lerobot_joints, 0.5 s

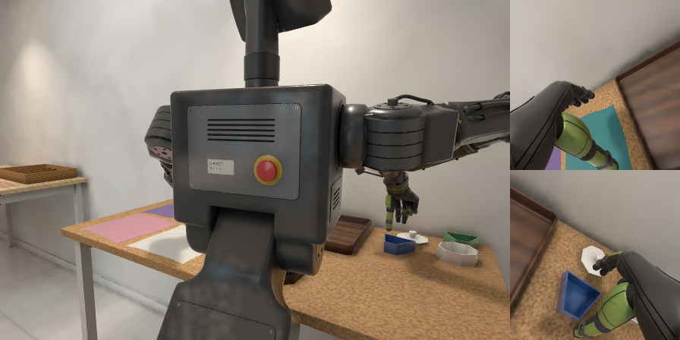R joints 103 50 -124 113 -133 65 -81, 506 -252 91, 0 0 -100, 94 -34 1, 90, tips 15 -6 124, 24 100 125, 6 99 125, -10 40 66, -22 39 59. L joints 55 32 -33 106 37 -102 37, 544 198 211, 0 0 -100, -100 0 0, 96, tips 15 12 123, 21 -106 124, 4 -106 125, -13 -107 122, -28 -104 102. Torso joints 412. Base. Camera -500 -218 386, 91 40 -14, 40 -92 1
{"right_j1.pos": 103.4, "right_j2.pos": 50.4, "right_j3.pos": -123.6, "right_j4.pos": 113.5, "right_j5.pos": -132.6, "right_j6.pos": 65.2, "right_j7.pos": -81.3, "right_grip.pos": 94, "right_thumb_x.pos": 14.9, "right_thumb_y.pos": -5.6, "right_thumb_z.pos": 124.3, "right_index_x.pos": 24.1, "right_index_y.pos": 99.7, "right_index_z.pos": 125.3, "right_middle_x.pos": 5.9, "right_middle_y.pos": 99.1, "right_middle_z.pos": 125.3, "right_ring_x.pos": -9.6, "right_ring_y.pos": 40.3, "right_ring_z.pos": 65.7, "right_little_x.pos": -21.6, "right_little_y.pos": 39.2, "right_little_z.pos": 59.1, "left_j1.pos": 55.0, "left_j2.pos": 31.8, "left_j3.pos": -32.5, "left_j4.pos": 106.2, "left_j5.pos": 37.1, "left_j6.pos": -102.5, "left_j7.pos": 36.9, "left_grip.pos": 100, "left_thumb_x.pos": 15.0, "left_thumb_y.pos": 12.0, "left_thumb_z.pos": 123.1, "left_index_x.pos": 21.1, "left_index_y.pos": -105.7, "left_index_z.pos": 124.2, "left_middle_x.pos": 4.0, "left_middle_y.pos": -106.2, "left_middle_z.pos": 125.3, "left_ring_x.pos": -12.6, "left_ring_y.pos": -106.9, "left_ring_z.pos": 121.5, "left_little_x.pos": -28.1, "left_little_y.pos": -104.4, "left_little_z.pos": 102.2, "t1.pos": 411.6, "forward.pos": 0.0, "left.pos": 0.0, "turn_left.pos": 0.0}

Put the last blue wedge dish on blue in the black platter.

{"right_j1.pos": 103.2, "right_j2.pos": 50.4, "right_j3.pos": -123.6, "right_j4.pos": 113.0, "right_j5.pos": -132.5, "right_j6.pos": 64.9, "right_j7.pos": -81.6, "right_grip.pos": 94, "right_thumb_x.pos": 14.9, "right_thumb_y.pos": -5.6, "right_thumb_z.pos": 124.3, "right_index_x.pos": 24.0, "right_index_y.pos": 99.6, "right_index_z.pos": 125.3, "right_middle_x.pos": 5.8, "right_middle_y.pos": 99.3, "right_middle_z.pos": 125.3, "right_ring_x.pos": -9.6, "right_ring_y.pos": 40.0, "right_ring_z.pos": 65.5, "right_little_x.pos": -21.4, "right_little_y.pos": 39.2, "right_little_z.pos": 59.2, "left_j1.pos": 55.2, "left_j2.pos": 31.5, "left_j3.pos": -32.8, "left_j4.pos": 105.7, "left_j5.pos": 36.9, "left_j6.pos": -102.3, "left_j7.pos": 36.8, "left_grip.pos": 100, "left_thumb_x.pos": 15.0, "left_thumb_y.pos": 12.0, "left_thumb_z.pos": 123.1, "left_index_x.pos": 21.1, "left_index_y.pos": -105.6, "left_index_z.pos": 124.2, "left_middle_x.pos": 4.0, "left_middle_y.pos": -106.2, "left_middle_z.pos": 125.3, "left_ring_x.pos": -12.6, "left_ring_y.pos": -106.9, "left_ring_z.pos": 121.5, "left_little_x.pos": -28.1, "left_little_y.pos": -104.4, "left_little_z.pos": 102.2, "t1.pos": 411.6, "forward.pos": -0.2, "left.pos": -0.1, "turn_left.pos": 0.0}
